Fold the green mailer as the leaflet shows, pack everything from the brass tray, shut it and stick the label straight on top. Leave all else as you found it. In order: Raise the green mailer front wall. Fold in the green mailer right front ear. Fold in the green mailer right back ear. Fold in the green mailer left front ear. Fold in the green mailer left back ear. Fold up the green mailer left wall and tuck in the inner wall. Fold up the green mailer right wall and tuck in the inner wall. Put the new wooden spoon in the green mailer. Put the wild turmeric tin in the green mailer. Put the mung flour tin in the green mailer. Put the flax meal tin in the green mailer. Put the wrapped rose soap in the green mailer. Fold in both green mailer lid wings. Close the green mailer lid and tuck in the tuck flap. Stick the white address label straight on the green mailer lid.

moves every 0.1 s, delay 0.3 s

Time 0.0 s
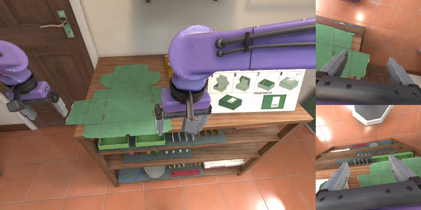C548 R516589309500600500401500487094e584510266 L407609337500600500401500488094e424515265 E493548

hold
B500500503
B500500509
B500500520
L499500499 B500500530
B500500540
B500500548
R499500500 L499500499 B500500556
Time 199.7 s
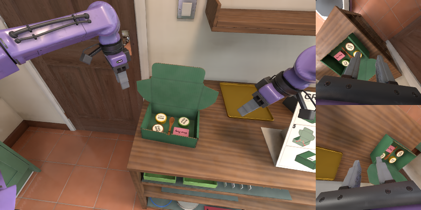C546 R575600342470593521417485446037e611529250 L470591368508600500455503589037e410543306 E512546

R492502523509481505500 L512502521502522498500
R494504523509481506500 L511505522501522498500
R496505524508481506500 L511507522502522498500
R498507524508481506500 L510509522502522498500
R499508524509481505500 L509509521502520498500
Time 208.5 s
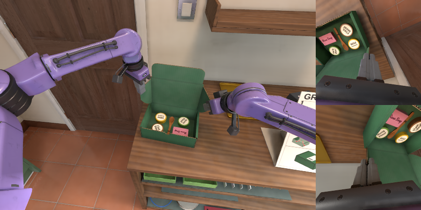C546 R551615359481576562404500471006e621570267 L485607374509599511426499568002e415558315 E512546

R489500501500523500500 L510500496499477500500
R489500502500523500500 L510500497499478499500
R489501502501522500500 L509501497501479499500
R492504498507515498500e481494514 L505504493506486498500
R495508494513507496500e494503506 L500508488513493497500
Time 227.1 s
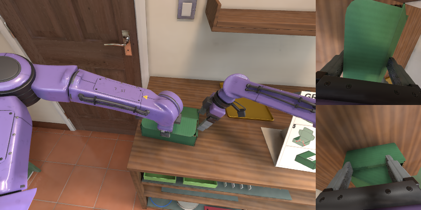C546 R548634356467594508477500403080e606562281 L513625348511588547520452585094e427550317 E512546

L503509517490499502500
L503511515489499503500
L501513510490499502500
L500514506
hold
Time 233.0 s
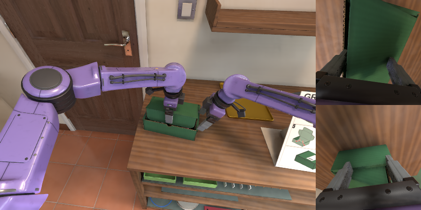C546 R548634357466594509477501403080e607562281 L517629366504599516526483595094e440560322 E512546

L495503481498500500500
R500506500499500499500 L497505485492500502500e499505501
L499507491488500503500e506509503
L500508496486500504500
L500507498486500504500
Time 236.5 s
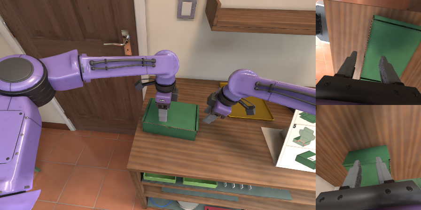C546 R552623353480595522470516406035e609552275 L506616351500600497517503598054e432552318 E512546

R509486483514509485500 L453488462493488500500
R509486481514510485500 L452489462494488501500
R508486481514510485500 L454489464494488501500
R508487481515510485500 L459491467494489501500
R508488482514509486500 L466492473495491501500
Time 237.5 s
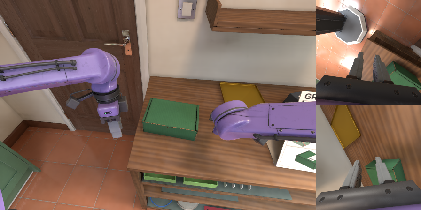C546 R560610339530574560466567434035e601527262 L469606323504598482484518597026e393549296 E512546

hold
B500500496
B500500488
B500500479
B500500471
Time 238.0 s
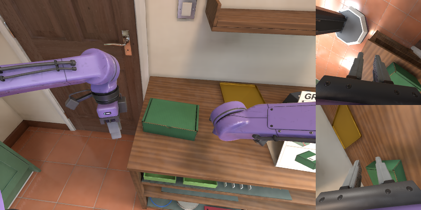C546 R560611338531574560466567434035e600527262 L469606323503598482483518597026e392549295 E512546

R501500499 B500500463
R501500499 B500500455
L501500500 B500500448
B500500441
B500500435
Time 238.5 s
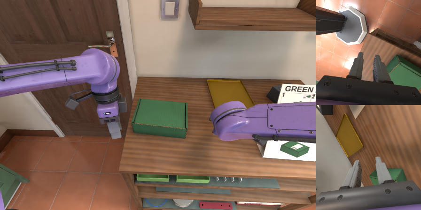C546 R560611338531574560466567434035e599527263 L469606323503598482483519597026e391549293 E512546

R501500499 L501500500500501500500 B500500430
B500500426
B500500422
B500500419
R501500500 B500500417
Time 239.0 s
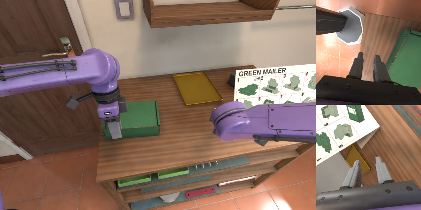C546 R560611338531574560466567434035e599527264 L469606323503598482483519597026e390549292 E512546

B500500415
B500500414
B500500415
B500500416
L500499500 B500500418
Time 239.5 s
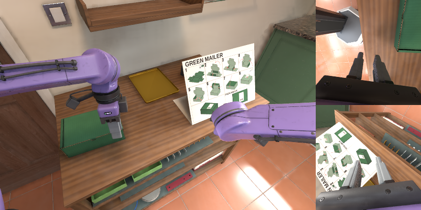C546 R561611338531574560466567434035e599527264 L469606323503598482484519597026e390549292 E512546

Le499504501 B500500421
B500500426
B500500430
R499499500 B500500435
B500500441
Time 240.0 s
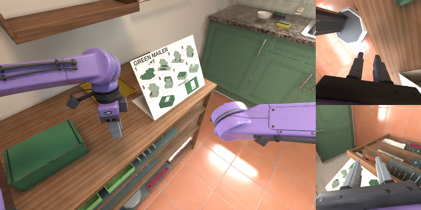C546 R560611338531574560466567434035e599527264 L469606323503598482483519597026e390549293 E512546

B500500448
L499500499 B500500455
R499500500 B500500463
B500500471
L499500500 B500500479
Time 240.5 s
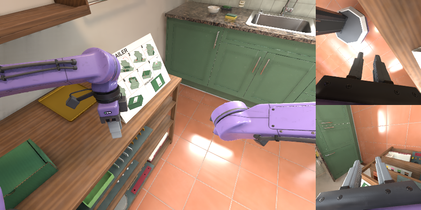C546 R560610338531574560466567434035e600527261 L469606323503598482484519597026e392550296 E512546

R499500500 B500500487
R499500501 L499500500500499500500 B502500497
B512500511
R499500501 B527501525
B538501535
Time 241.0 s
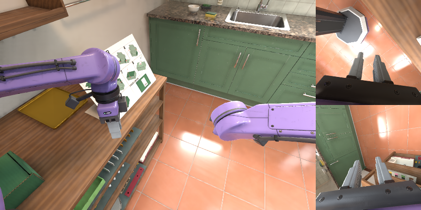C546 R560610338531574560466567434035e600527261 L469606323503598482484519597026e392550296 E512546

R499503506 L499503506 B539501534
B530501526
hold
R500496493 L500497493
hold
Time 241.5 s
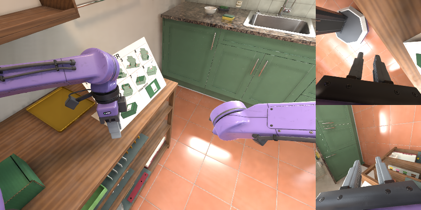C546 R560611338531574559466567434035e600527257 L469606322503598481483519597026e392550293 E512546

hold
hold
hold
hold
hold
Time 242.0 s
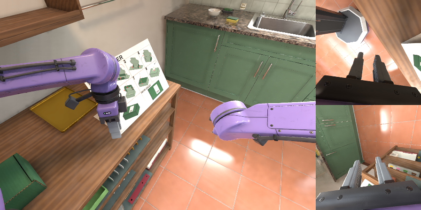C546 R560610339531574560466567434035e600527262 L469606323503598482483518597026e392550296 E512546

hold
hold
hold
L497501501
L485505506502502500500
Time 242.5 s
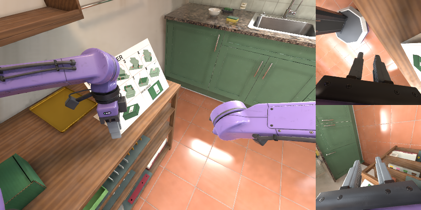C546 R560610339531574560466567434035e600527262 L469606323503598482483518597026e392550296 E512546

L470511513503503499500
L456516520505505499500
L447519523505506499500
L443520524506506499500
L442521525506506499500
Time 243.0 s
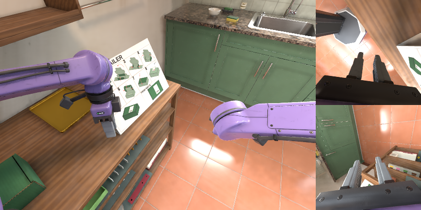C546 R560610339531574560466567434035e600527262 L462608326503599484485516598026e388553294 E512546

L442521525507506499500
L442521525507506500500
L442521526507506500500
L443520528506506500500
L447520533507507499500
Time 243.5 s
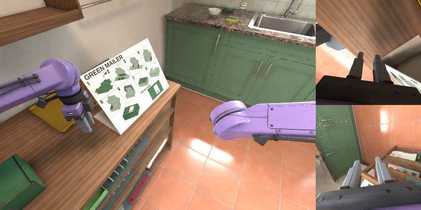C546 R560610339531574560466567434035e600527261 L436618337505600493495507600026e377568281 E512546

L452518538508507499500
L463515543513505499500
L474510546518502498500
L487507549521500497500
L494504552523499496500
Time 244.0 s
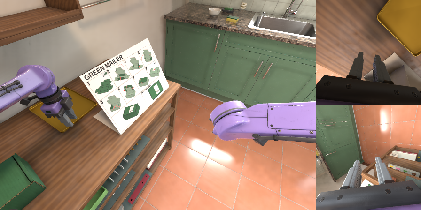C546 R560610339531574560466567434035e600527261 L412627352507600503505497600026e373576274 E512546

L500502556524499496500
L504500558524499496500
L508500557524499496500
L511499556524499496500
L514498550524500496500e507498516
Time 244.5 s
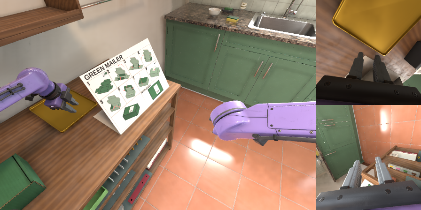C546 R560610339531574560466567434035e600527261 L407630375513593534504465594026e374575276 E512546

L516497545524502496500
L516497536524504496500
L516496530523506497500
L517496525523508497500
L518496524522509498500
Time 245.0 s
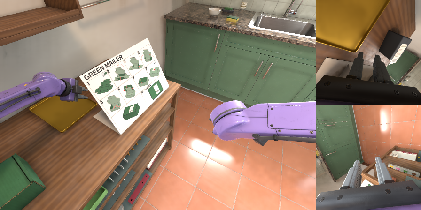C546 R560610339531574560466567434035e600527261 L412630398518575564502435576026e378572284 E512546

L519496523522508498500
L520496522521508498500e506513513
Re500501500 L521496519520508497500e505525509
L518497517518507497500
L515497516517507498500
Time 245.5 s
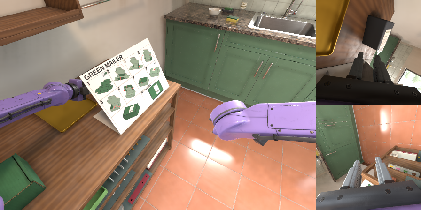C546 R560610339531574560466567434035e600527261 L420629410529548583506413549026e380573289 E512546

L515496517518507498500e511525513
L516496517518507498500
L512497512512504498500
hold
L501499501
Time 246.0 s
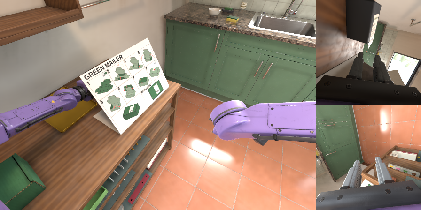C546 R560610339531574560466567434035e600527261 L428627418541523588508403522026e384585293 E512546

hold
hold
L506504510
L511508521501499500500
L514510529501498500500
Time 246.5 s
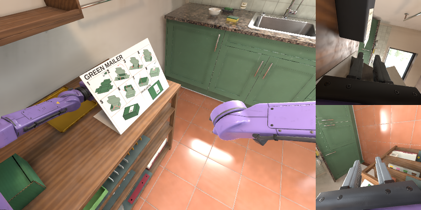C546 R560610339531574560466567434035e600527261 L430627420543516589507401514026e386588296 E512546

L514511531
L514511532500498499500
L514509531
L513508528500498500500
L510504524
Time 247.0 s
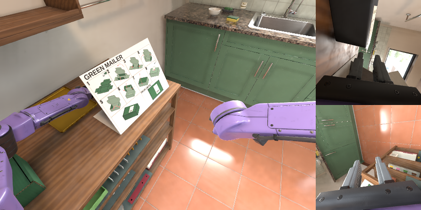C546 R560610338531574560466567434035e600527261 L435631430542515590507401513026e394590304 E512546

L506502515
hold
hold
L500500500
hold
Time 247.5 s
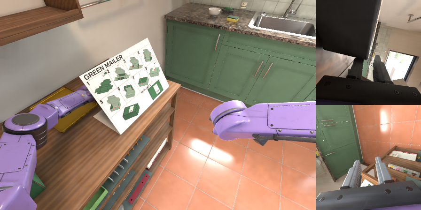C546 R560610338531574560466567434035e600527261 L440633441541515590506401513026e410592314 E512546

L501500500500500500474
hold
hold
hold
hold
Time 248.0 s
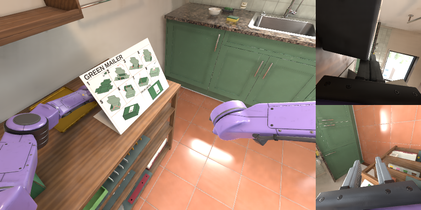C546 R560610339531574560466567434035e600527261 L440633441540515590506401514006e411592314 E512546

hold
L498484497
L496469492
L488463475502503499500e456485476
L481472456504505498500e446492461
L475480444506506497500
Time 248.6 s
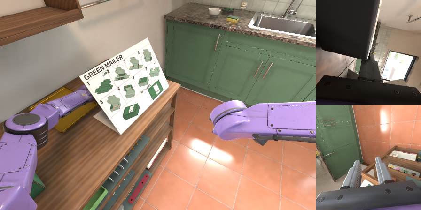C546 R560610338531574560466567434035e600527261 L440632441540515590506401514000e410592314 E512546

L473482442506506497500
L472481443505505497500
L472479443503504498500
L472477443503504498500
L472476444
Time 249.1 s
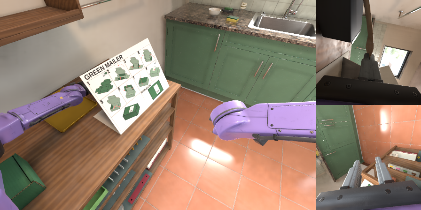C546 R560610339531574560466567434035e600527261 L432620423545509589504400508000e387587297 E512546

L472478446502503499500
L473478449502503499500
L476481455502503499500
L481484463502503499500e495489463
L489491477
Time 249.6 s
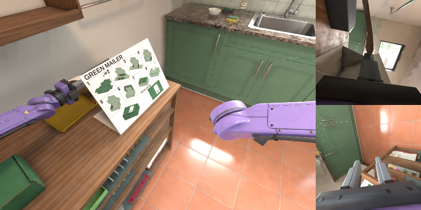C546 R560610339531574560466567434035e600527261 L418609397549504587502400504000e373579272 E512546

hold
L499500499
hold
hold
hold
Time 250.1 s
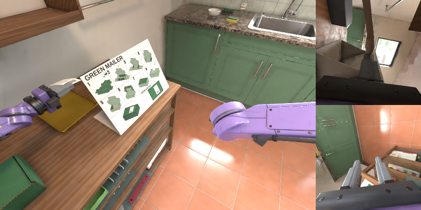C546 R560611339531574560466567434035e600527262 L410604383552502586501400501000e370577257 E512546

B500500504
B499500512
L500500500 B498500522
L499500499 B497500532
B496500540
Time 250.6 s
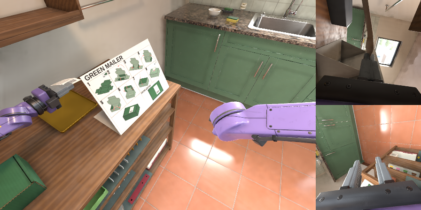C546 R560611339531574560466567434035e600527262 L410604383552502585501400501000e370576257 E512546

R499500500 L498499499 B495500548
R499500500 L499499499 B494500555
B494500562
R499499500 L499500499 B493500568
B493500574
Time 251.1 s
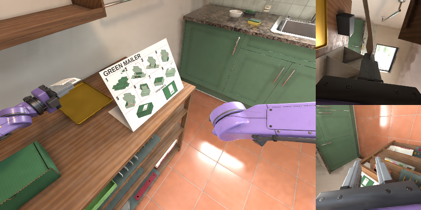C546 R560611339531574560466567434035e599527263 L410604383552502585501400501000e369576254 E512546

L499500499 B492499579
L499500499500499500500 B492499583
R499500499 B491499585
B491499586
B491499587
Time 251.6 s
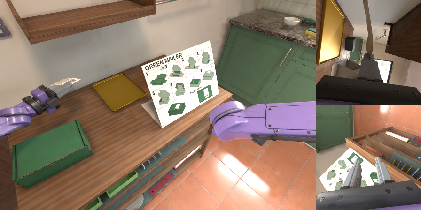C546 R560611339531574560466567434035e600527262 L410604383552502585501400501000e370576257 E512546

B491499587
B491499586
B492499583
B492500580
B492500575
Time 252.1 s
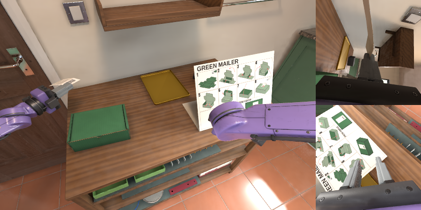C546 R559611339531574560466567434035e599527262 L409604383551502586501400501000e370576257 E512546

R501500500 B493500570
L501499500 B494500564
B494500556
B495500549
L502499500 B496500541
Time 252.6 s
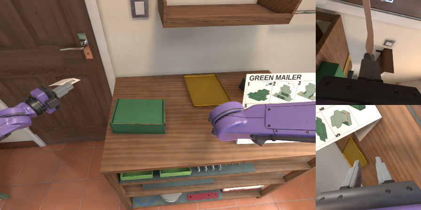C546 R559611339531574560466567434035e598527264 L409604383551502586501400501000e369576253 E512546

R502500500 B497500532
B497500522
L502500501 B498500514
R501500499 L502500501500501500500
R501500499
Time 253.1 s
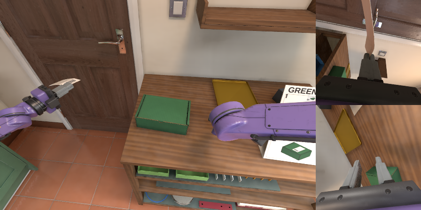C546 R560611339531574560466567434035e600527262 L410604383551501586501400501000e370576257 E512546

hold
hold
hold
hold
hold
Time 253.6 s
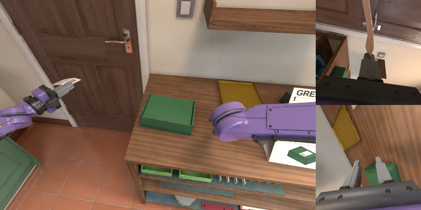C546 R560611338531574560466567434035e600527262 L410604383552502585501400501000e370576257 E512546

L503500499
L515502495500501500500
L531504490500503500500
L546505485500505499500
L555506482501506499500
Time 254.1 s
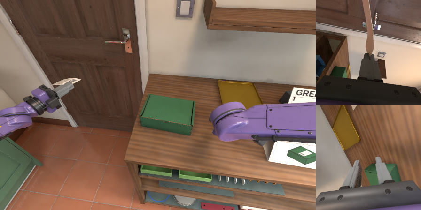C546 R560611339531574560466567434035e600527262 L410604383552502585501400501000e370576257 E512546

L559507480501506499500
L560507480501506499500
L560507481500506499500
L560507482500506499500
L561506484500506500500
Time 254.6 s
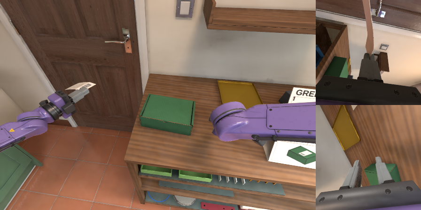C546 R560611339531574560466567434035e600527262 L430607376558500582500400501000e370579258 E512546

R499500501501499500500 L561505487501506500500
R491498506506496499500 L557503491501511499500
R482497512512492497500 L551502495501516498500
R475496516516490496500 L546500498502520497500
R472496517517489496500 L545499499502521497500
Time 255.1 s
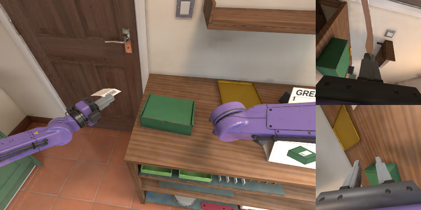C546 R560611339531574560466567434035e600527262 L458609368565499576498400500000e371581267 E512546

R472496517517488497500e488506516 L545498500501522497500
R473495517517487497500e490509517 L546498502501522497500
R474496517517487497500e495507512 L546498503501522497500e529496544
R473496518518488497500e487511520 L546498504502521497500
R473496519518488496500 L545498504502521497500
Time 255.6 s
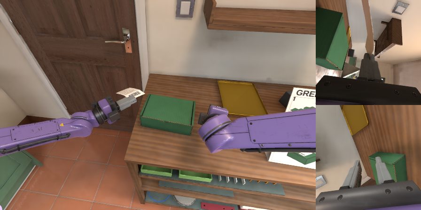C546 R550609345524557579479582447035e594527267 L481609367584494554494400499000e378579285 E512546

R473496520518488496500 L545497505502521497500
R475497520518488496500 L546498505502521497500
R475498520518488497500 L546497504501521497500
R476498519517488497500 L541497503501518497500e553495531
R479498517515490497500 L533498503501515498500e549494524
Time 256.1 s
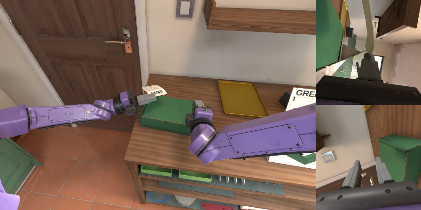C546 R537608354510532594493595469035e587532276 L502609369597488521488401499000e395576306 E512546

R486498511510493498500 L520498502501509499500
hold
hold
hold
hold
